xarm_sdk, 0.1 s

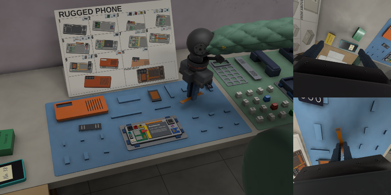R 718 -307 802, 0 0 -100, -99 -15 0, 10. L 783 423 998, 0 0 -100, 0 -100 0, 110. Camera 34 266 1506, 67 -38 -64, -47 -88 4
right.set_servo_cartesian([717.9, -307.0, 802.4, -180.0, -0.1, -81.2])
right.set_gripper_position(79)
left.set_servo_cartesian([783.3, 422.8, 997.9, -179.9, 0.1, 0.0])
left.set_gripper_position(850)

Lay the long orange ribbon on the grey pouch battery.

right.set_servo_cartesian([694.0, -259.4, 812.7, -180.1, 0.2, -85.9])
right.set_gripper_position(63)
left.set_servo_cartesian([783.2, 423.1, 997.7, -180.0, 0.1, 0.0])
